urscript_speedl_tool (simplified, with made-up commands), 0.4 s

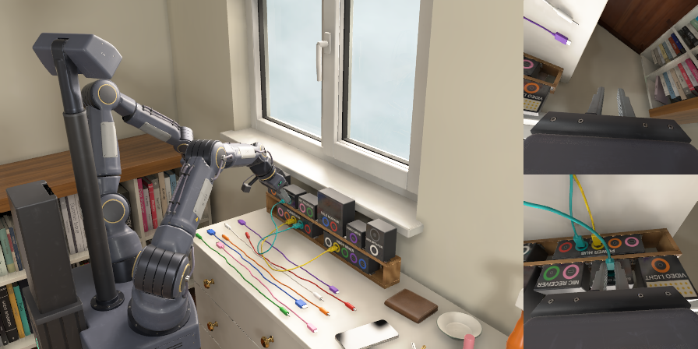R 49 810 1711, 45 85 28, -54 1 84, 13. L -226 772 1820, 25 84 49, -89 0 46, 24. Base. Camera 927, -2 39 92, 100 4 0

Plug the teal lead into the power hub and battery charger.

right: speedl(in_tool([0.004, 0.001, -0.002, -0.01, 0.00, -0.02]), a=5)
right: rq_move(191)
left: speedl(in_tool([-0.001, -0.001, 0.001, 0.00, 0.00, 0.00]), a=5)
left: rq_move(200)
set_base([0.001, 0.000, 0.000])
